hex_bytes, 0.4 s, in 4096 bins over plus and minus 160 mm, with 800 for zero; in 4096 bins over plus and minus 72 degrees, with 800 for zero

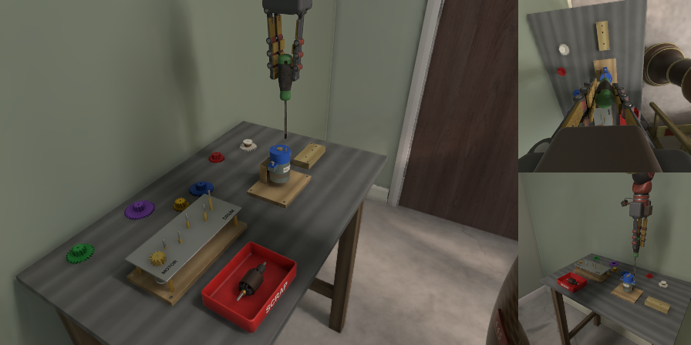R 51 255 799, 0 100 0, 81 0 -58, 32. Camera 550, -2 55 84, 100 3 0

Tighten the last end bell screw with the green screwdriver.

6F57E87DE7F77FC32EFF5
